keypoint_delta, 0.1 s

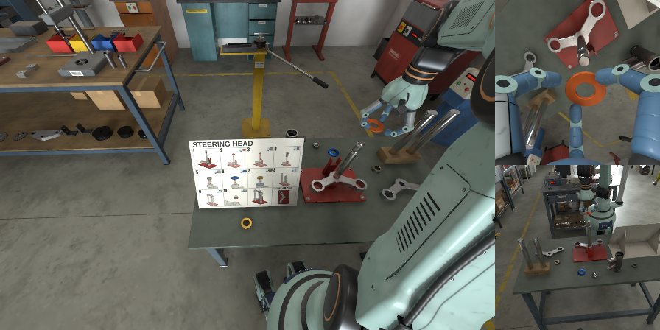R 399 373 415, 0 100 0, -44 0 90, 50, tips 0 -30 136, 31 15 137, -31 15 137. Base. Camera 734, 0 81 59, 100 0 0

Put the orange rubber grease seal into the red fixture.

R493528491493500514506500487t500500500i492499498m508499498 B500500500
